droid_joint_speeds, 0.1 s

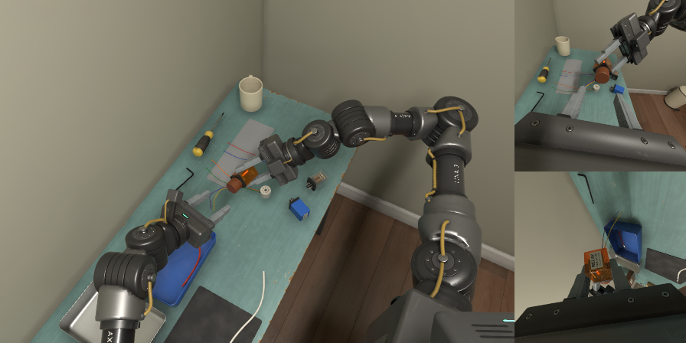R joints 68 82 -61 126 -38 -2 38, 529 -343 222, 68 54 -50, -68 18 -71, 34. L joints 86 -3 -76 67 -44 21 -113, 548 -237 236, -13 -89 -44, -99 16 -2, 52. Torso joints 663. Camera 256 94 1033, 26 -48 -84, -88 -48 0

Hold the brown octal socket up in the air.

[0.00, 0.00, 0.00, 0.00, 0.00, 0.00, 0.00, 0.99, 0.00, 0.00, 0.00, 0.00, 0.00, 0.00, 0.00, 0.53, 0.000]
